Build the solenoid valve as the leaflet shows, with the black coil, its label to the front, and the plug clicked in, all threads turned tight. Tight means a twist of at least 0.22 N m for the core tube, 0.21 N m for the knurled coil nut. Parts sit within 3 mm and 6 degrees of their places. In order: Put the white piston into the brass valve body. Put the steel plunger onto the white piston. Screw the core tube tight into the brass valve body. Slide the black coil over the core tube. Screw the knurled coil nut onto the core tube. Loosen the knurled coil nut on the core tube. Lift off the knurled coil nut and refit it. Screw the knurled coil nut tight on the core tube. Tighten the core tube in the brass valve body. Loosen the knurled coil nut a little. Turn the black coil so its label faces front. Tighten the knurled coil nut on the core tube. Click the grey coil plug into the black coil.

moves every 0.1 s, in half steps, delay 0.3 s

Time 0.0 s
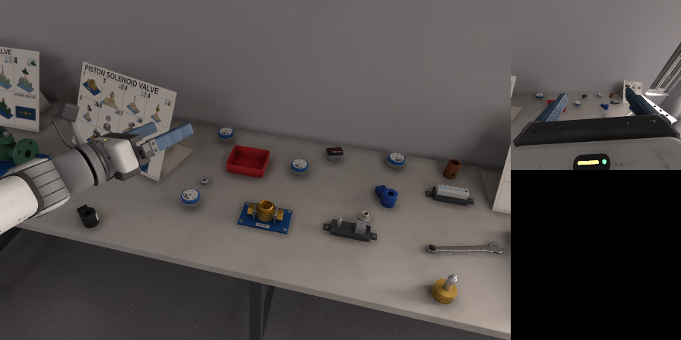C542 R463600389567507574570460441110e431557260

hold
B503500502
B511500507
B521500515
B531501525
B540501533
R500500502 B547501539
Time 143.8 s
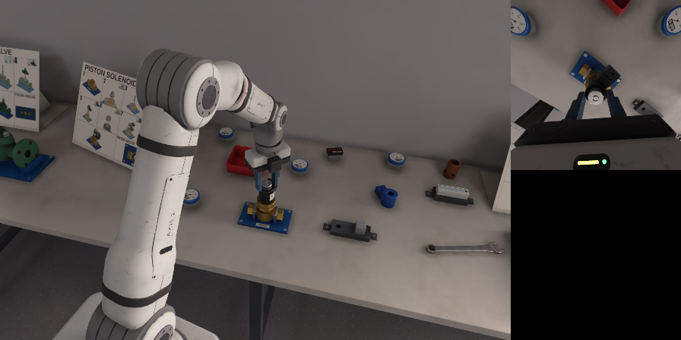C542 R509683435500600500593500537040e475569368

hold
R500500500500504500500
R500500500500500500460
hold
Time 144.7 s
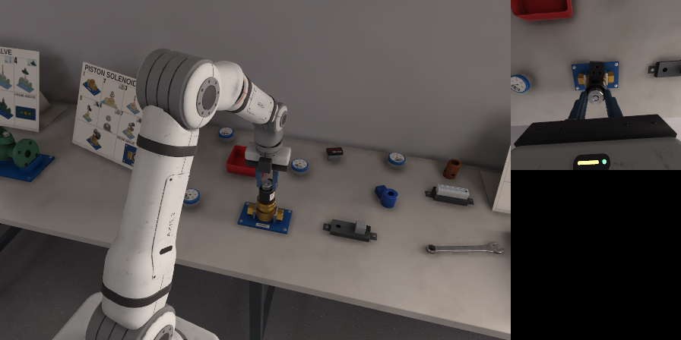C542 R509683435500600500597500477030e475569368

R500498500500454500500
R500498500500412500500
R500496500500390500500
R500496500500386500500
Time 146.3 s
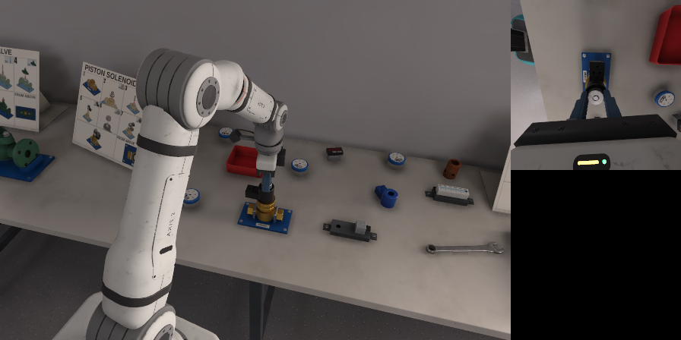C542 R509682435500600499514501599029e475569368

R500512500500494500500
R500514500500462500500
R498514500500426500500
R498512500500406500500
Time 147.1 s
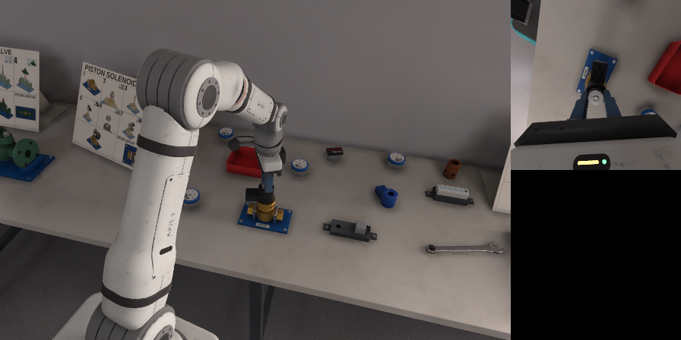C542 R509683435500600500471500596028e475569369

hold
R500500498
R498486498
R498470498
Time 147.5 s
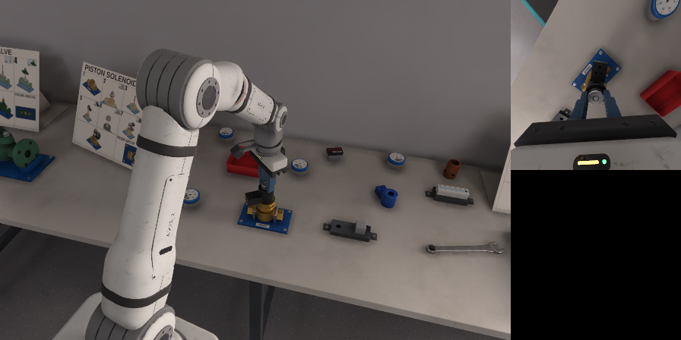C542 R509683435500600500447500585028e475569368

R498452500
R500438500
R500434500
R500432498
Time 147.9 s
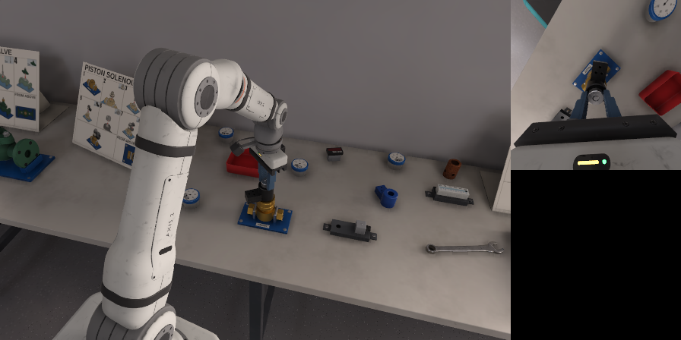C542 R509680435500600500447500585028e474568367

R502436502
R511452520
R520470541
R528488557
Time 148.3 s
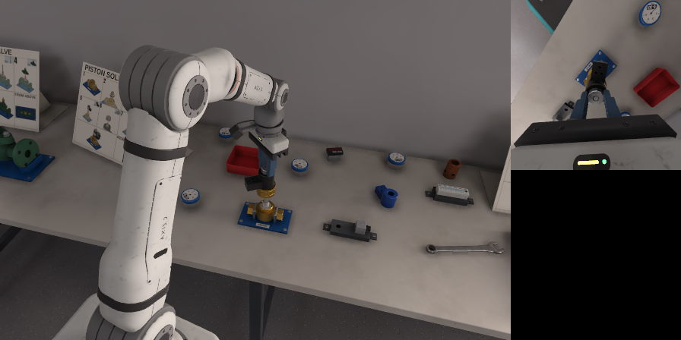C542 R509667435500600500447500585028e472565362

R530498561
R528516555
R524534547
R515558529
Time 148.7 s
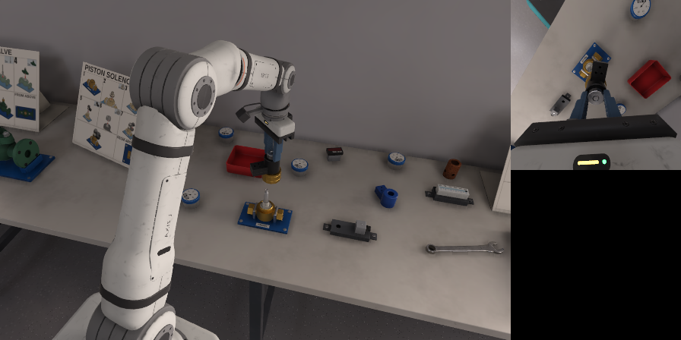C542 R514662444500600499447500585028e473567366

R506574512
R500584500
R500582498
R498578498
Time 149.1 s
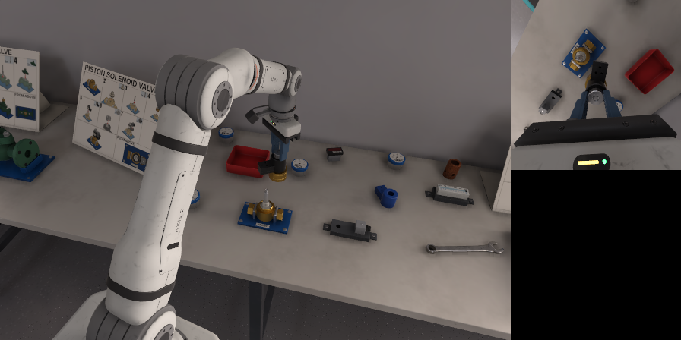C542 R518672453500600500447500585028e479574376

R500566498
R498546498
R500528498
R500518498
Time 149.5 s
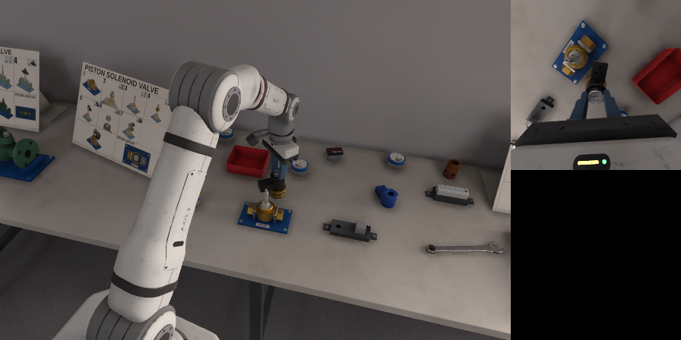C542 R518690453500600500447500585028e482580382

R500514498
R498508500
R498500500
hold
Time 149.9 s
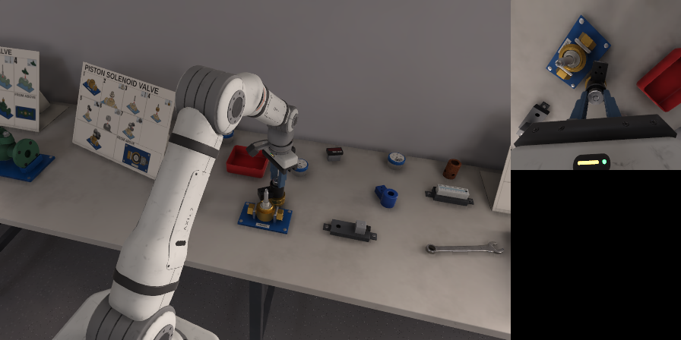C542 R518697453500600500447500585028e483583385

hold
R498500500500494502500
R498500500500486502500
R500500498500478500500
R500500498500472500500
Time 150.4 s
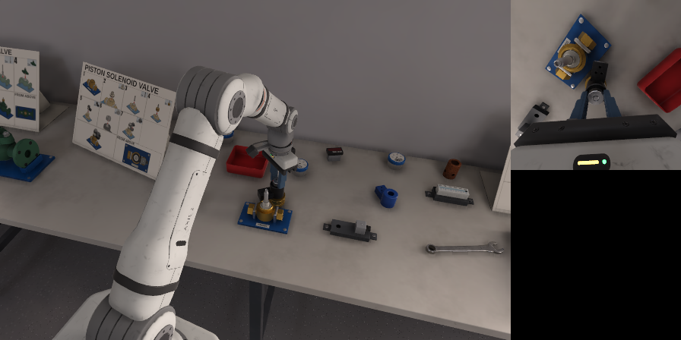C542 R518697453500600500447500585028e483584385

R500500500500466500500
R500500500500464500500
R500500500500464500500
R500500500500466500500
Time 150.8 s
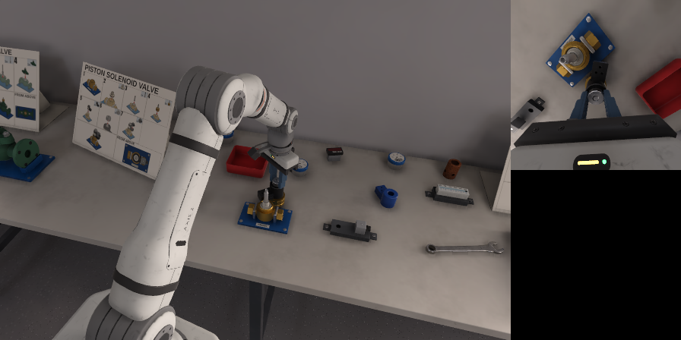C542 R518697453500600500436500577028e483584385

R502500496498466500500
R504500494498468498500
R504500494500474498500
R504500496500482498500
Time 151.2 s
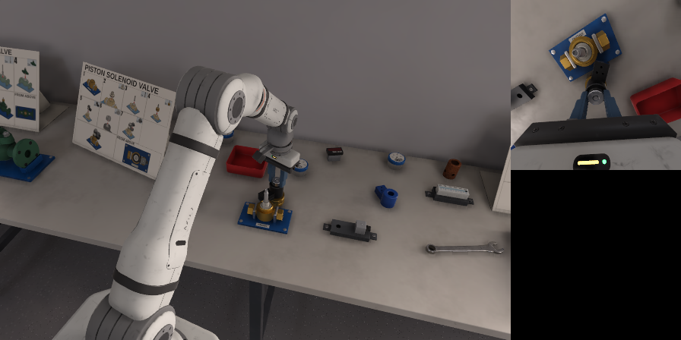C542 R518697453499600500419499559028e483584385

R504500496498490498500
hold
hold
hold
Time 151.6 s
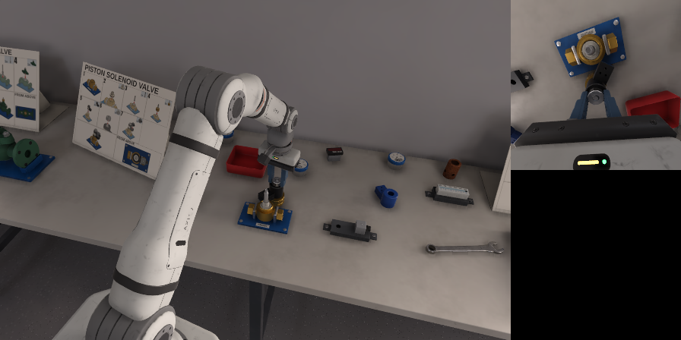C542 R518697453499600500410499544028e483584385

R504500496500492498500
R504500496500484498500
R504500496498474498500
R504500496498468498500
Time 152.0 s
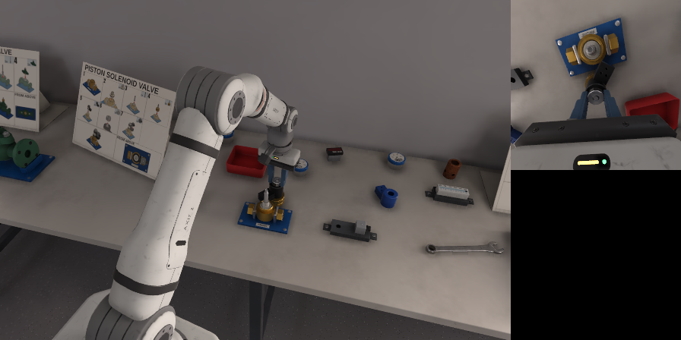C542 R518697453499600500410499543028e483584385

R502500496498464498500
R502500496500462498500
R502500498500464500500
R502500498500468500500
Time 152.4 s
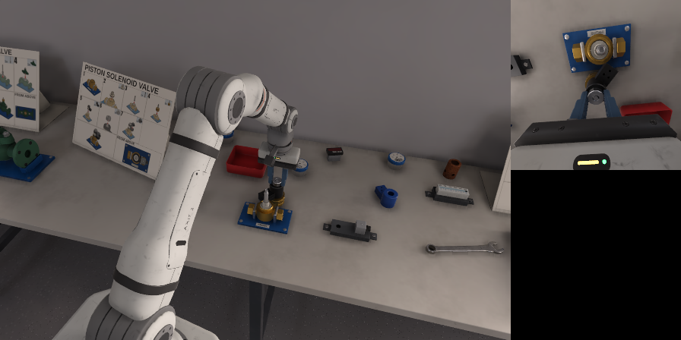C542 R518697453500600500403500525028e483584385

R502500498500476500500
R500500498500484498500
R500500498500492498500
hold
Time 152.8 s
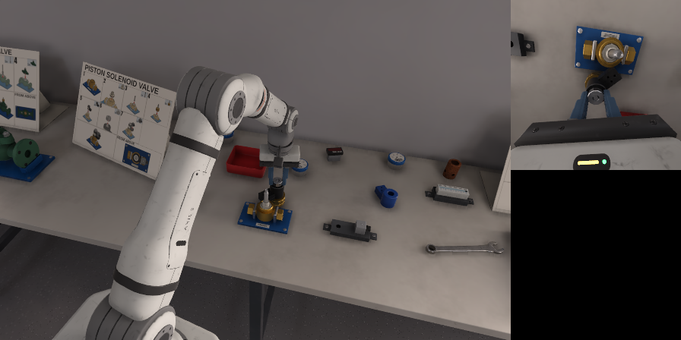C542 R518697453499600500400499500028e484584385

hold
R500488502
R500474504
R500452504
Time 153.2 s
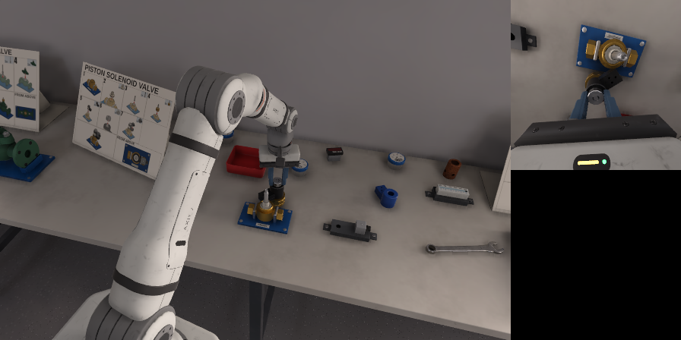C542 R518697453500600500400500495028e483583385

R498436502
R500420500
R500410500
R500404498
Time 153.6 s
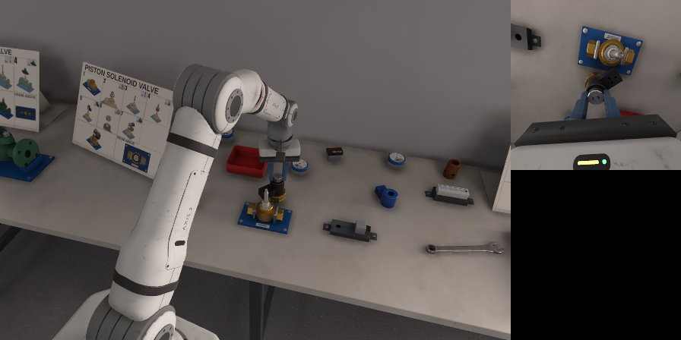C542 R518691453500600499400500495028e482582384

R498406496
R494414488
R487428476
R478454455
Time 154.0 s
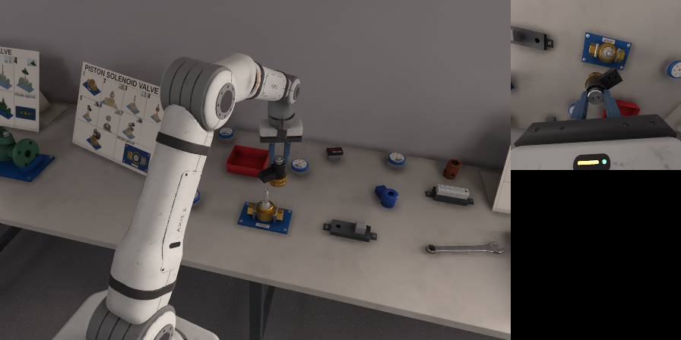C542 R518673453500600500400500495028e480577378

R472480439
R469496433
R472498437
R480504455
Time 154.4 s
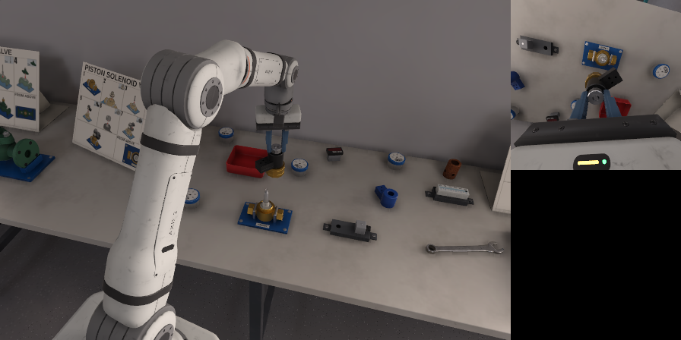C542 R515661447500600500400500495028e475570370

R489508474
R496508492
R498500498
R498496498
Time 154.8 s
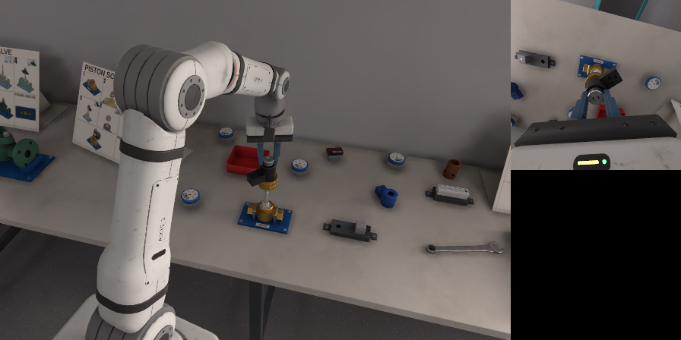C542 R510662436500600500400500495028e471564361

hold
hold
R500506500
R500516500
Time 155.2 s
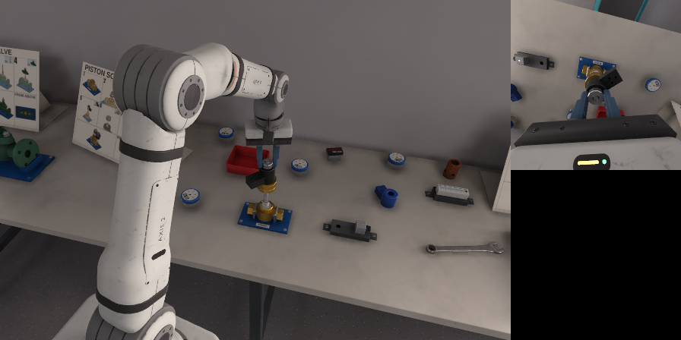C542 R509664435500600500400500495028e471564360

R500524500
R500524500
R500532498
R500538498
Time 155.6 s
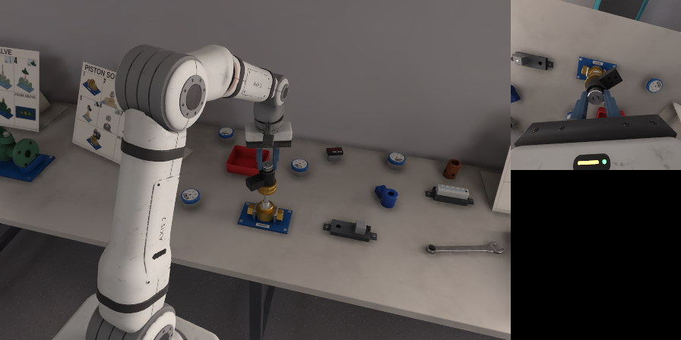C542 R509666435500600500400500495028e471564361

R500544498
R500544500
R498536498
R500522500
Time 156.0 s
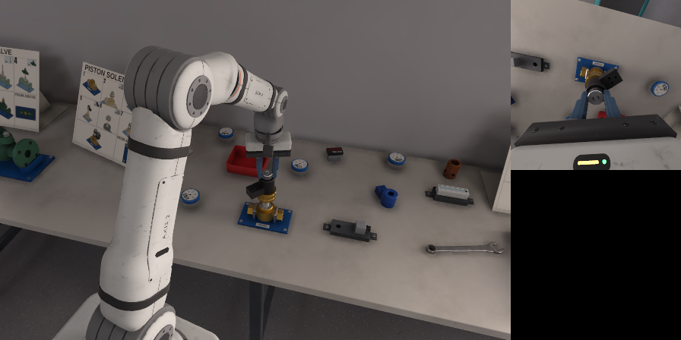C542 R509674435500600500400500495028e472566364

R500514498
R500512498
hold
hold
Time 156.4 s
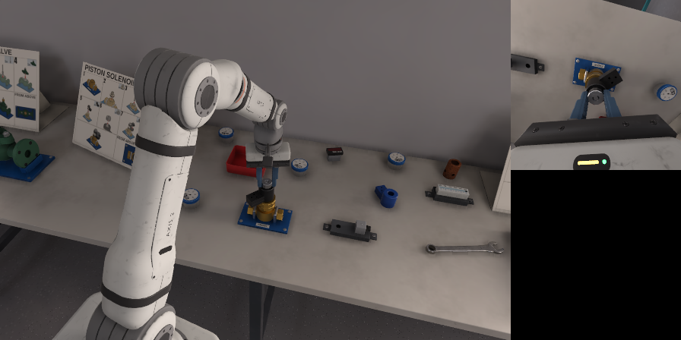C542 R509682435500600500400500495028e474568367

R500500498498544500500
R500500498500590500500
R500500498500612500500
R500500498500606500500
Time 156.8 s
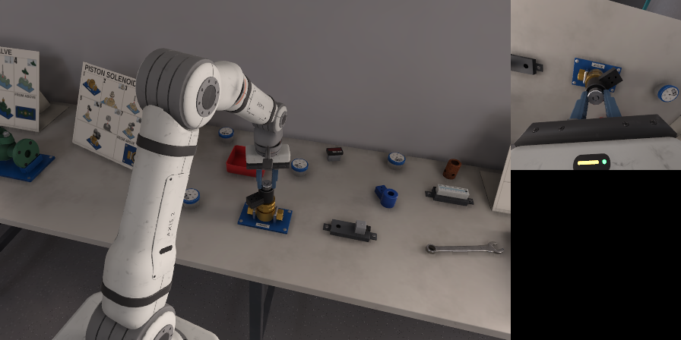C542 R509683435500600500400500498028e475569368

R500500498500568500500
R500500500500526500500
hold
hold
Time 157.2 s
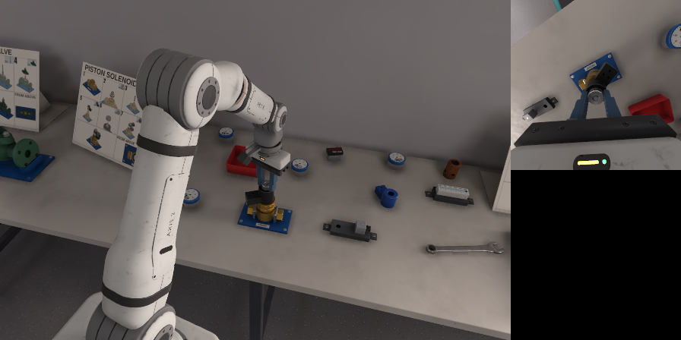C542 R509683435500600500425500566028e475569368

R500500500500540500500
R500500500500582500500
R498500500500600500500
R498500500500602500500
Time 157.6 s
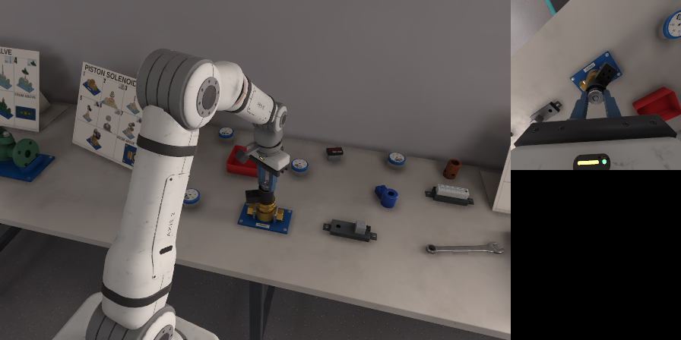C542 R509683435500600500430500571028e475569368

R498500500500602500500
R498500500500602500500
R498500500500602500500
R498500500500602500500
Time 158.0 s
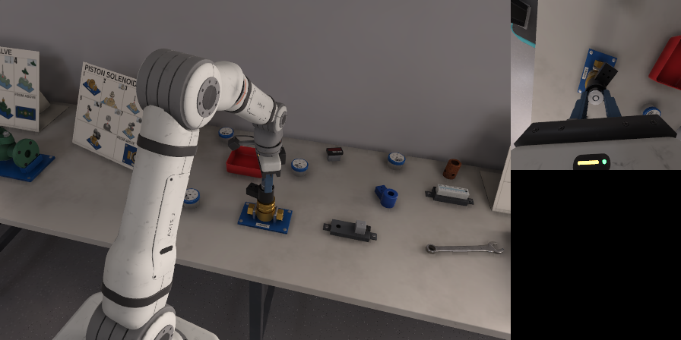C542 R509683435501600499494501600028e475569368

R498500500500602500500
R498500502500602500500
R498500502500602500500
R500500502502602500500
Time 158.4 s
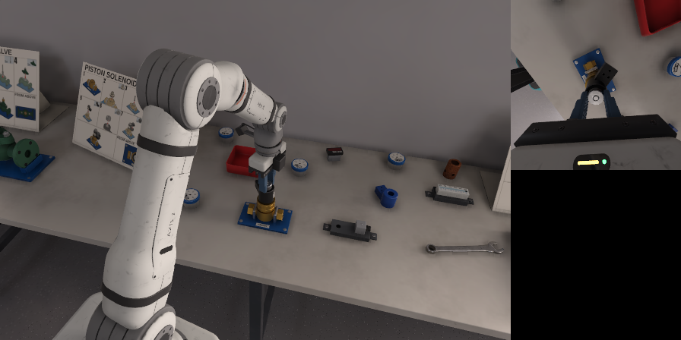C542 R509683435500600499563500578028e475569368

R500500502502602500500
R500502502502596500512
R500502502500560500500
R500502502500524500500
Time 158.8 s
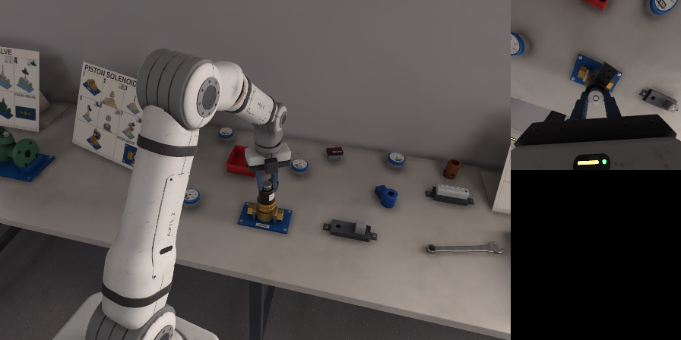C542 R509683435500600499599500515028e475569368

hold
R500502500502492500500
R500500500500454500500
R500500500500412500500
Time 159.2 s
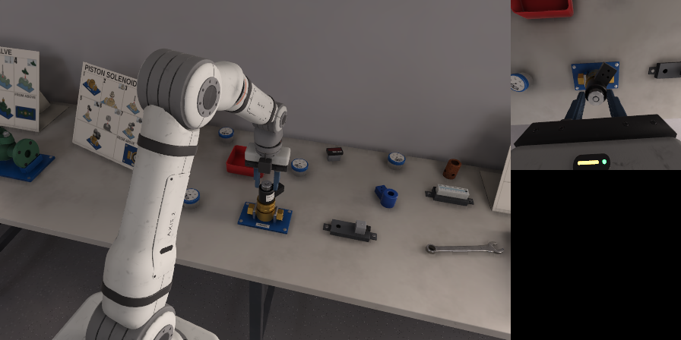C542 R509684435500600499598500479040e475569369

R500498500500390500500
R500498498500386500500
R500498500500386500500
R500498500500386500500
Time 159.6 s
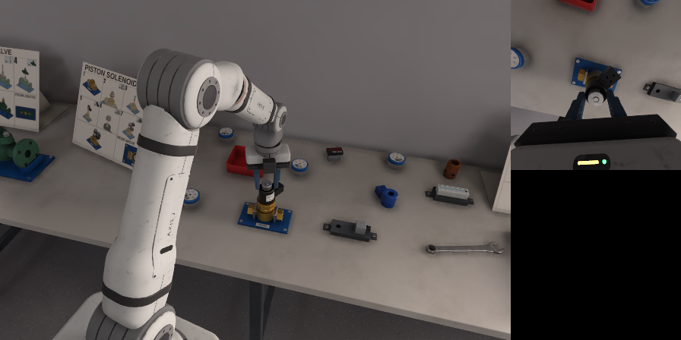C542 R509684436500600499598500520040e475569369

R500498500500386500500
R500498500500386500500
R500500500500386500500
R500500500500386500500
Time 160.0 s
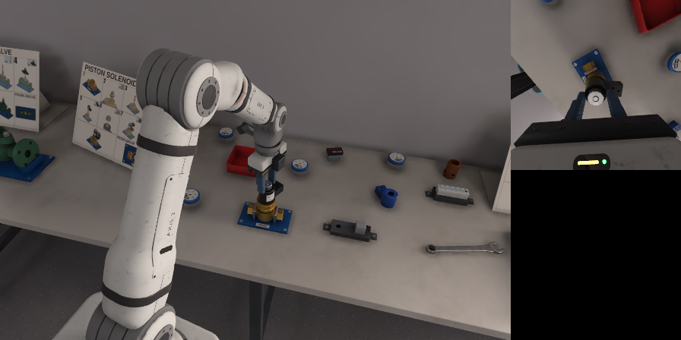C542 R509683435500600500552500586040e475569368

R500500498500386500500
R500498500500386500500
R500500500500386500500
R500500500500386500500
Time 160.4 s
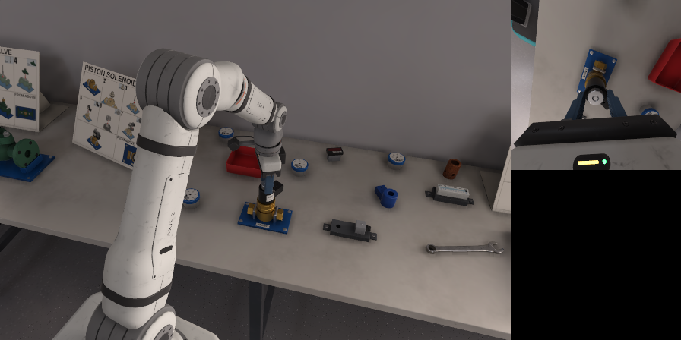C542 R509683435500600500472500596040e475569368

R500500500498388500500
R500498500500388500500
R500500500500386500500
R500500498500386500500
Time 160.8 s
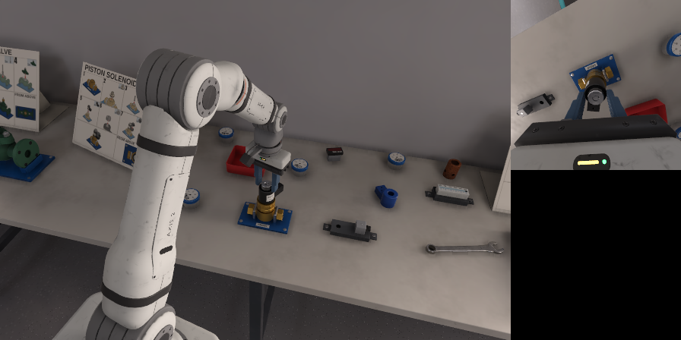C542 R509683435500600500411500545040e475569368

R500500500500386498500
R500500500500386500500
R500498500500386500500
R500500500500386500500
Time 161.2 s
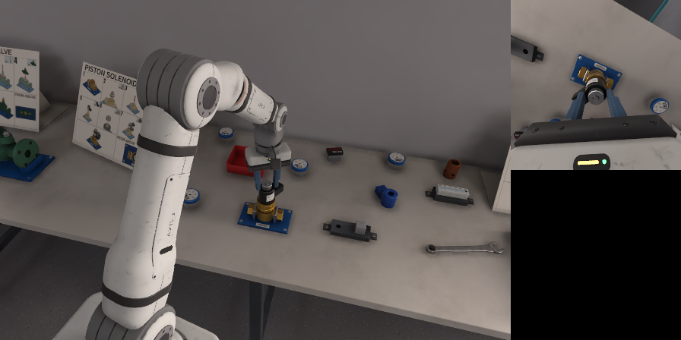C542 R509683435500600499406500465040e475569368

R500500500500386500500
R500500498500386500500
R500498500500388500500
R500498500500388500500
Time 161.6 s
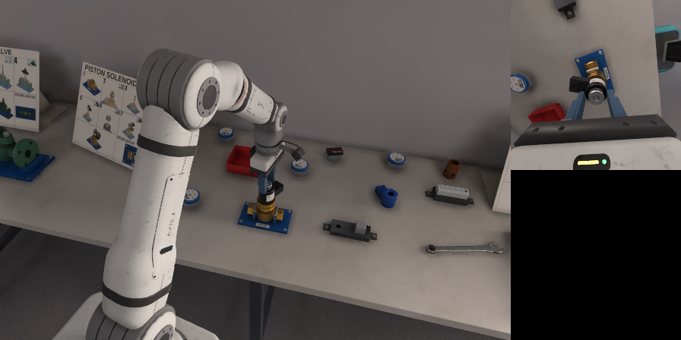C542 R509683435500600499462499407040e475569368

R500500500500386500500
R500500500500394500500
R500500500500432500500
hold
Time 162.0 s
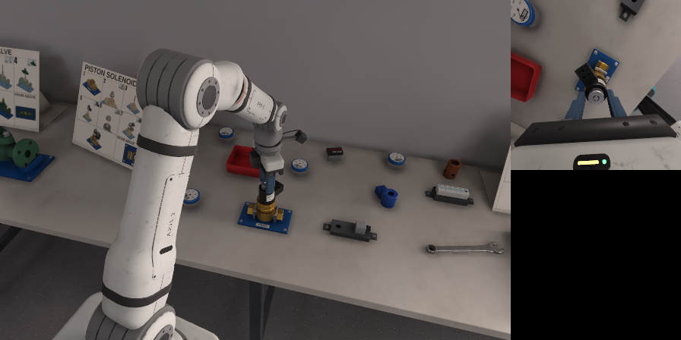C542 R509683435500600499542499409040e475569368

R500500500502496500500
R500500498502500500460
R500500498500500500500
hold
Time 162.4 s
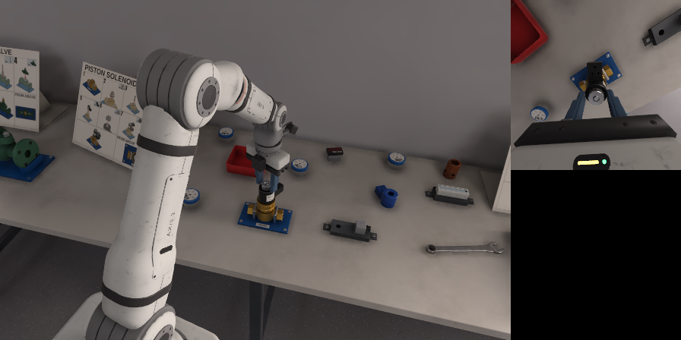C542 R509683435500600499574499433040e475569369

hold
hold
hold
hold
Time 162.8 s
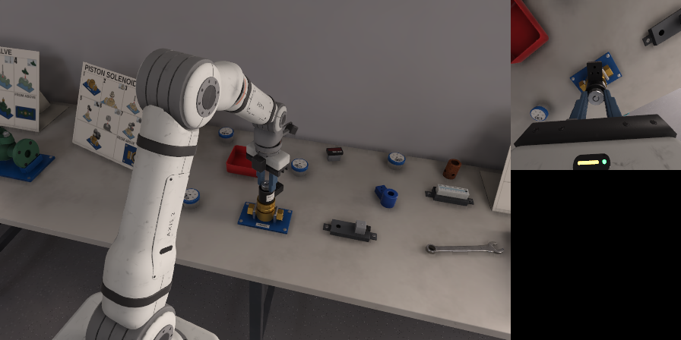C542 R509683435500600500574499433029e475569368

hold
R500498500500546500500
R500500500500592500500
R500500500500612500500
R500500500500612500500
R500500500500614500500
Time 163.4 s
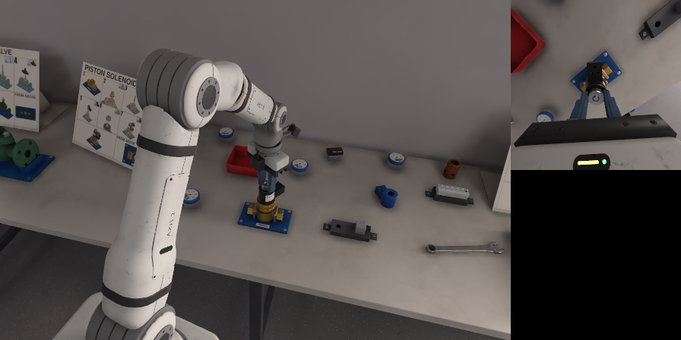C542 R509683435500600500558499419028e475569368

R500500500500614500500
R500500500500614500500
R500500500500614500500
R500500500500614500500
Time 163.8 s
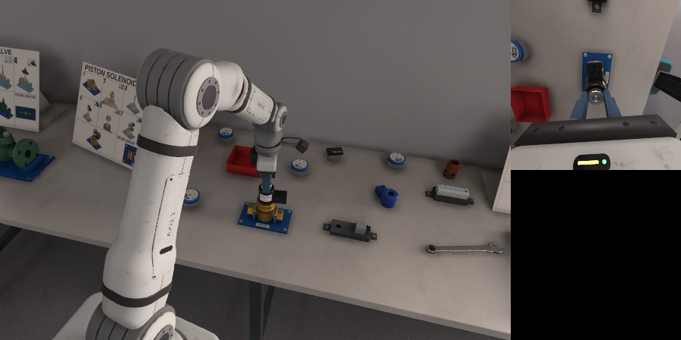C542 R509683435500600499480499402028e475569368

R500500500500614500500
R500500500500614500500
R500500500500614500500
R500500500500614500500
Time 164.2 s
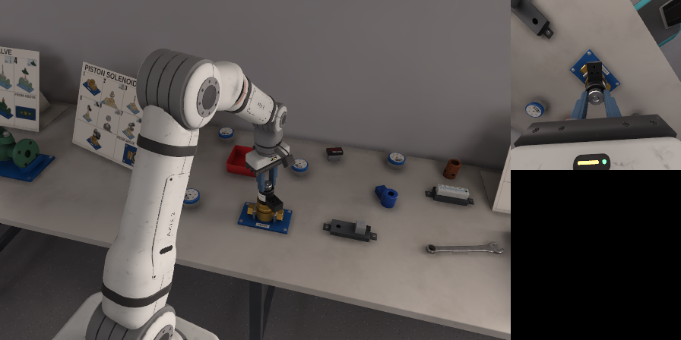C542 R509683435500600499415500448028e475569368

R500500500500614500500
R500500500500612500500
R500500500500612500500
R500500500500614500500
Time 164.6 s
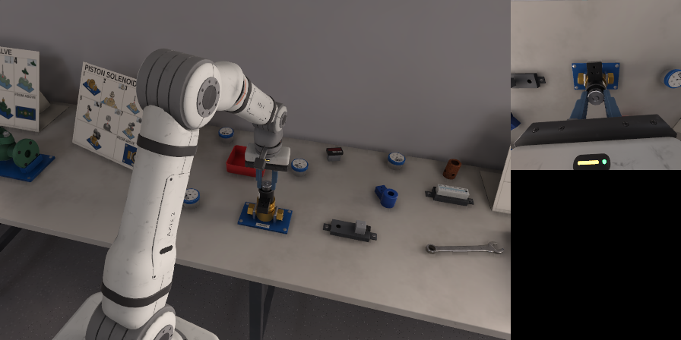C542 R509683435500600499404500527028e475569368

R500500500500614500500
R500500500500614500500
R500500500500614500500
R500500500500614500500
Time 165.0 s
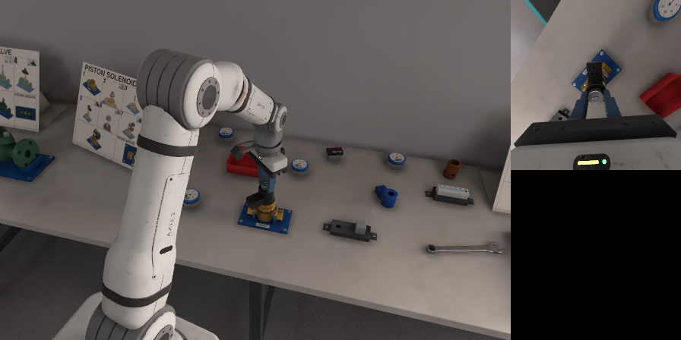C542 R509683435500600500454500589028e475569368

R500500500500614500500
R500500500500614500500
R500500500500614500500
R500500500500614500500
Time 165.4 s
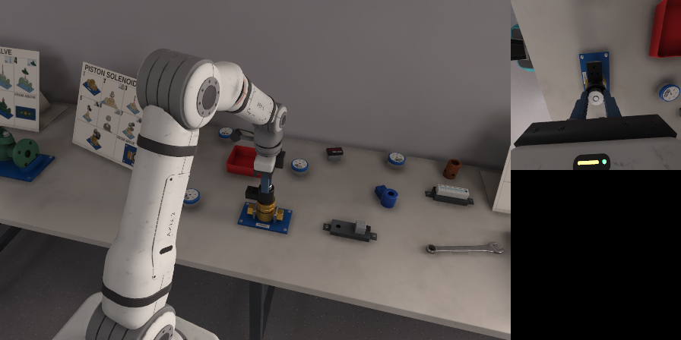C542 R509683435500600500534500594028e475569368

R500500500500614500500
R500500500500614500500
R500500500500606500512
R500500500500568500500
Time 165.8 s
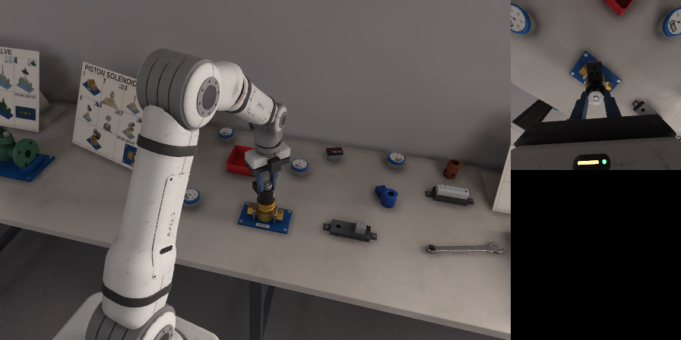C542 R509684435500600500592500539028e475569368

R500498500500526500500
hold
R500500500500492500500
R500500500500454500500
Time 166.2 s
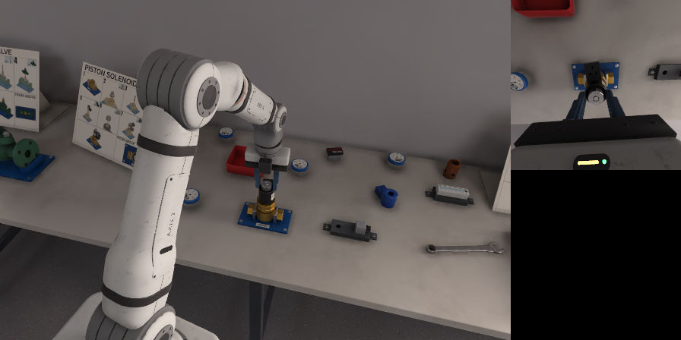C542 R509684435500600500598500479040e475569369

R500500500500412500500
R500500500500390500500
R500500498500386500500
R500500500500386500500
